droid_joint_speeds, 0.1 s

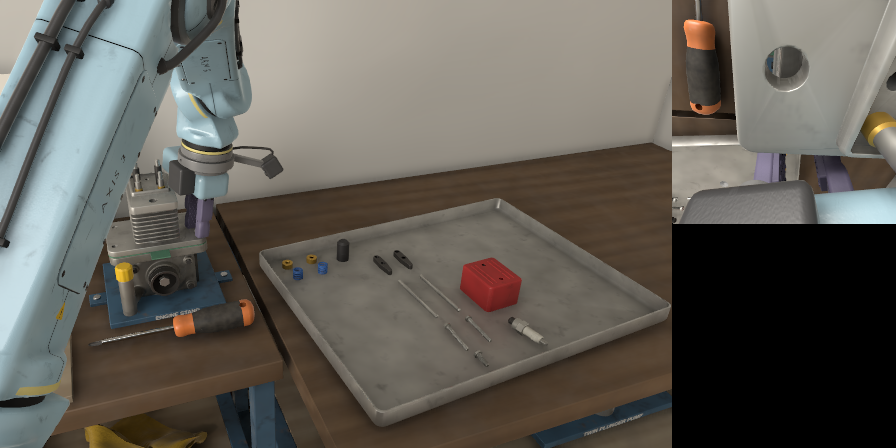R joints 47 39 25 93 -26 62 -146, 536 -249 103, 3 14 -99, 94 32 7, 18. Torso joints 476. Base. Camera -201 -146 507, 81 -33 -48, -36 -93 3

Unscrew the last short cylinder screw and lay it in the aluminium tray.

[-0.27, -0.13, -0.45, 0.12, 0.43, -0.18, 1.60, 0.76, 0.000, 0.000, 0.000, 0.00]
